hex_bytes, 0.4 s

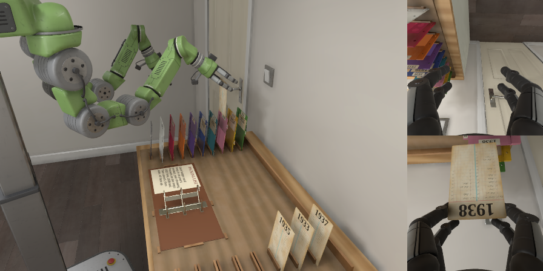R 100 370 1194, 78 60 18, -23 0 97, 74, tips 18 -47 147, 18 43 146, -18 40 147, -18 -41 147. L -198 431 1416, 41 91 10, -24 0 97, 94, tips 18 55 147, 18 -55 147, -18 -55 147, -18 54 147. Base. Camera 719, -1 46 89, 100 1 0

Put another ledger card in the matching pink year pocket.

9AE96E9767F57F87F287D80080080080080080080080080080080080080280580080080080040F800800800800800800800800800800800800800800800
